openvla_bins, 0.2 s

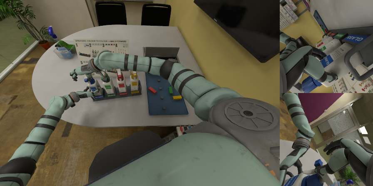R -314 -77 510, -48 35 80, -86 -1 -51, 48, tips 13 8 105, 20 69 106, 6 68 105. L -313 -39 636, 12 -67 73, -99 -13 4, 50, tips 13 -8 104, 17 -70 105, 2 -70 106. Base. Head -24 53. Camera 649, 4 -54 -84

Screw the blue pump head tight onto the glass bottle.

140 123 130 128 128 128 131 128 129 128 128 128 128 128 128 128 129 128 128 128 128 128 110 128 128 128 128 128 128 128 128 128 128 128 128 128 128
